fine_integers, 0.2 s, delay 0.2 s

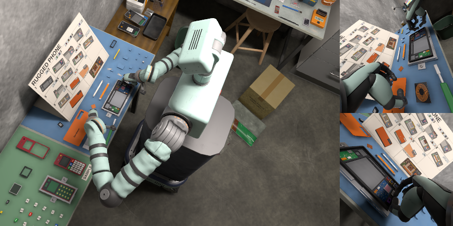R 322 -63 829, 0 0 -100, 100 1 0, 0, tips 14 31 88, 18 46 91, 5 38 52. L 374 196 863, -1 0 -100, -65 76 0, 14, tips 14 -21 91, 14 -58 92, 5 -36 62. Base. Camera 80 625 2297, -1 -40 -92, -91 -38 17
32158,-6309,82899,22097,22303,-3,0,1389,3134,8797,1751,4570,9055,540,3785,5190,37413,19575,86309,10796,-29443,-22,1382,1439,-2064,9068,1443,-5779,9191,527,-3632,6224,0,0,0

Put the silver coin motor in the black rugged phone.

32200,-10602,82855,18915,25029,-18,921,1383,2372,9018,1530,5511,9176,539,3625,6136,37405,19584,86279,10796,-29442,-31,1368,1446,-2078,9067,1445,-5786,9187,530,-3646,6170,-2,1,4
